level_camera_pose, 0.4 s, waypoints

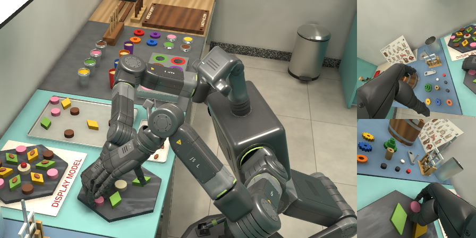R -166 1107 1047, 0 100 0, -71 0 -70, 18, tips 15 22 124, 15 67 126, 6 43 68, -10 41 61, -22 40 55. L -82 839 849, 0 100 0, 97 0 26, 96, tips 15 12 123, 21 -106 124, 4 -106 125, -13 -107 122, -28 -104 102. Base. Camera 1139, 4 60 80, 100 -7 0
R458777512500600500429500430018t500500500i500500500m500500500r500500500l500500500 L479710462500600500597500526096t500500500i500500500m500500500r500500500l500500500 B500500500

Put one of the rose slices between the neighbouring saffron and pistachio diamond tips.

R458775512500600500429500430028t500491500i500512499m500500502r500500502l500500501 L480710462500600500597500526096
